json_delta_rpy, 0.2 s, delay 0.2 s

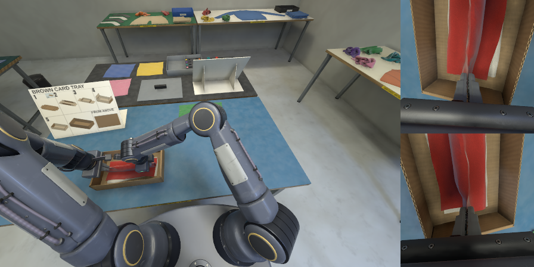R 407 206 74, 26 1 -97, 97 0 26, 2. L 407 413 75, 25 0 -97, -97 1 -25, 2. Base. Camera 48 -8 735, 62 -8 -78, -13 -99 0

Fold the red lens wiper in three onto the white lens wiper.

{"right": {"position": {"x": -5.6, "y": -0.2, "z": -7.2}, "grip": 0.00}, "left": {"position": {"x": -5.7, "y": -0.4, "z": -8.0}, "grip": 0.01}}
